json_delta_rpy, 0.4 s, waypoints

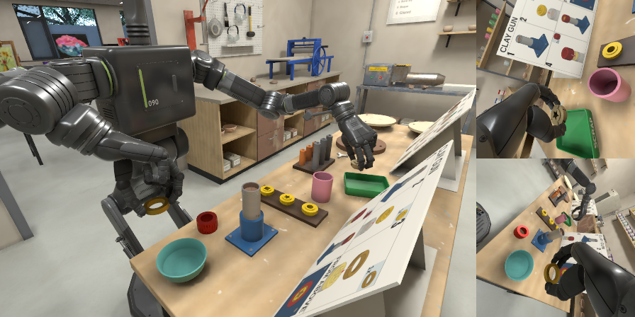R 404 -286 1003, 30 -7 -95, 21 98 0, 38, tips 15 20 125, 23 73 125, 6 72 125, -10 43 56, -22 42 51. L 624 263 914, 23 23 -95, -71 70 0, 37, tips 15 -20 124, 24 -72 125, 6 -73 125, -10 -43 56, -22 -42 51. Base. Camera 739 -473 1247, -56 71 -42, 80 60 -4

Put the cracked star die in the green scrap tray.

{"right": {"position": {"x": -0.1, "y": -0.1, "z": 0.1}, "rotation": {"roll": -0.1, "pitch": 0.0, "yaw": 0.0}, "grip": 0.24, "thumb": {"thumb_x": 0.2, "thumb_y": 11.0, "thumb_z": -1.9}, "index": {"index_x": -0.6, "index_y": -5.6, "index_z": -1.0}, "middle": {"middle_x": -0.1, "middle_y": -5.6, "middle_z": -1.6}, "ring": {"ring_x": -0.1, "ring_y": 0.3, "ring_z": -0.2}, "little": {"little_x": 0.4, "little_y": 0.0, "little_z": 0.0}}, "left": {"position": {"x": 22.7, "y": 48.2, "z": -40.8}, "rotation": {"roll": 0.7, "pitch": -0.3, "yaw": 6.8}, "grip": 0.24, "thumb": {"thumb_x": 1.0, "thumb_y": -14.3, "thumb_z": -2.7}, "index": {"index_x": -1.0, "index_y": 8.6, "index_z": -1.7}, "middle": {"middle_x": -0.2, "middle_y": 7.4, "middle_z": -1.8}, "ring": {"ring_x": -0.1, "ring_y": -0.2, "ring_z": -0.1}, "little": {"little_x": 0.7, "little_y": 0.8, "little_z": 0.7}}, "base": {"forward": -0.1, "left": -0.1, "turn_left": 0.0}}
